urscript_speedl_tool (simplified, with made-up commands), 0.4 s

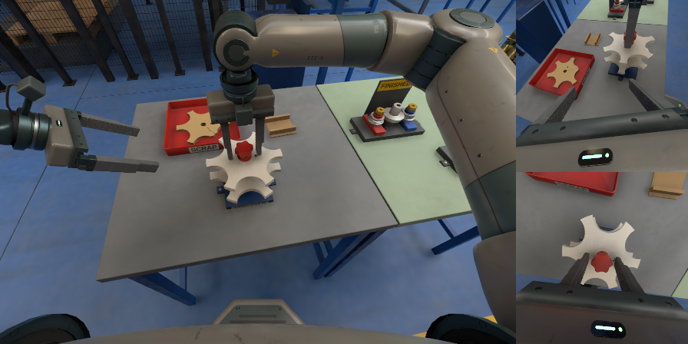R -34 416 377, 0 100 0, 98 0 22, 62. L -272 381 356, 60 68 42, 57 0 -82, 128. Base. Head 0 53. Camera 1439, 0 80 60, 100 0 0

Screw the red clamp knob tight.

right: speedl(in_tool([0.000, 0.000, 0.002, -0.02, -0.01, -2.08]), a=5)
right: rq_move(132)
left: speedl(in_tool([0.000, 0.000, 0.000, 0.00, 0.00, 0.00]), a=5)
left: rq_move(1)
set_base([0.000, 0.000, 0.000])
set_head([0.00, 0.00])
